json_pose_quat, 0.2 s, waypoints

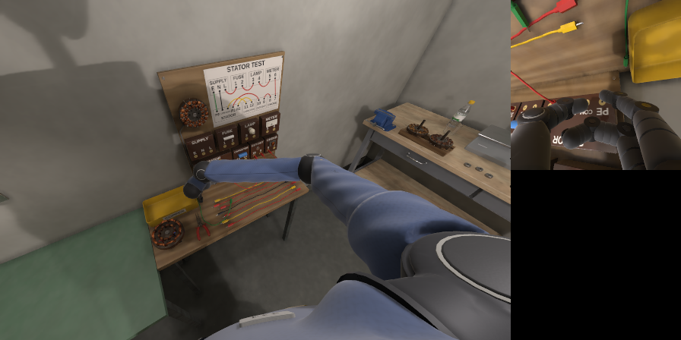R 875 12 142, 74 -15 -66, 21 98 2, 0, tips 0 -24 169, 15 15 178, -15 -25 119. Base. Head -20 45. Camera 136 -31 930, 66 -23 -72, -34 -94 0
{"arm": {"position": [0.875, 0.012, 0.142], "rotation": [0.412, 0.101, 0.905, -0.037], "gripper": 0.000, "thumb": [0.000, -0.024, 0.169], "index": [0.015, 0.015, 0.178], "middle": [-0.015, -0.025, 0.119]}, "base": [0.000, 0.000, 0.000], "head": [-0.342, 0.792]}

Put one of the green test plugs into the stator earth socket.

{"arm": {"position": [0.815, -0.037, 0.134], "rotation": [0.403, 0.217, 0.889, -0.020], "middle": [-0.015, -0.025, 0.120]}, "base": [0.000, 0.000, 0.001], "head": [-0.333, 0.790]}
